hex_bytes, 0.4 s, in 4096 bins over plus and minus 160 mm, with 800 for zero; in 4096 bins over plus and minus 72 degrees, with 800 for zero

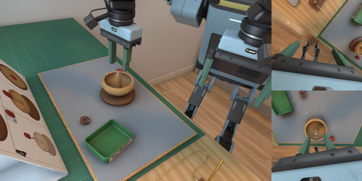R -23 297 492, -1 100 -1, -75 0 66, 44. L 233 251 334, 0 100 0, -86 0 51, 110. Base. Camera 426, 6 63 78, 100 -9 0

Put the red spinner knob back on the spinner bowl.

5D49F491080080080099C800800800800800800000800800800
